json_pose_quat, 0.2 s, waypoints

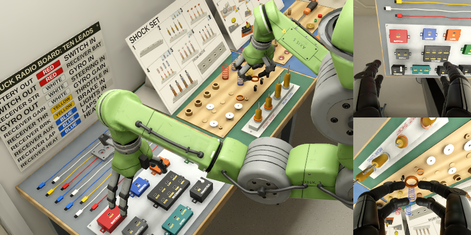R 487 -264 106, 23 -14 -96, 56 83 1, 22, tips 18 -19 131, 18 18 131, -18 14 130, -18 -14 130. L 472 311 152, 0 0 -100, 0 -100 0, 126, tips 18 74 147, 18 -74 147, -18 -74 147, -18 74 147. Base. Camera 3 664 910, 49 -54 -69, -79 -61 -8
{"right": {"position": [0.487, -0.264, 0.106], "rotation": [0.130, 0.290, 0.947, -0.034], "gripper": 0.022, "thumb": [0.018, -0.019, 0.131], "index": [0.018, 0.018, 0.131], "middle": [-0.018, 0.014, 0.130], "ring": [-0.018, -0.014, 0.130]}, "left": {"position": [0.472, 0.311, 0.152], "rotation": [0.001, 1.000, 0.000, 0.000], "gripper": 0.126, "thumb": [0.018, 0.074, 0.147], "index": [0.018, -0.074, 0.147], "middle": [-0.018, -0.074, 0.147], "ring": [-0.018, 0.074, 0.147]}, "base": [0.000, 0.000, 0.000]}

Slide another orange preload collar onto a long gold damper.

{"right": {"position": [0.444, -0.295, 0.133], "rotation": [0.120, 0.419, 0.898, -0.054], "gripper": 0.019, "thumb": [0.018, -0.018, 0.131], "index": [0.018, 0.015, 0.130], "middle": [-0.018, 0.015, 0.130], "ring": [-0.018, -0.015, 0.130]}}
